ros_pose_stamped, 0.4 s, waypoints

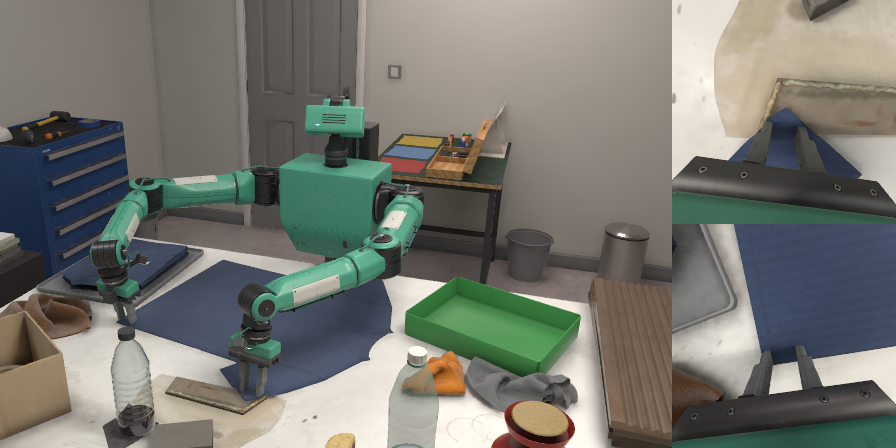R 675 -368 823, -18 2 -98, 8 100 0, 31. L 828 117 826, 15 -2 -99, -8 -100 1, 32. Base. Camera 1881 745 1687, -87 -35 -35, -38 92 2
right_pose: {position: {x: 0.6748, y: -0.3683, z: 0.8228}, orientation: {x: -0.040, y: -0.995, z: -0.005, w: 0.093}}
right_gripper: {position: 0.0310}
left_pose: {position: {x: 0.8278, y: 0.1165, z: 0.8258}, orientation: {x: 0.996, y: -0.038, z: 0.076, w: 0.006}}
left_gripper: {position: 0.0316}
base: {forward: 0.0000, left: 0.0000, turn_left: 0.000}

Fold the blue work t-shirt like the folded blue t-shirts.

right_pose: {position: {x: 0.6748, y: -0.3683, z: 0.8154}, orientation: {x: -0.040, y: -0.995, z: -0.005, w: 0.093}}
left_pose: {position: {x: 0.8070, y: 0.1255, z: 0.8210}, orientation: {x: 0.999, y: -0.038, z: 0.027, w: 0.006}}
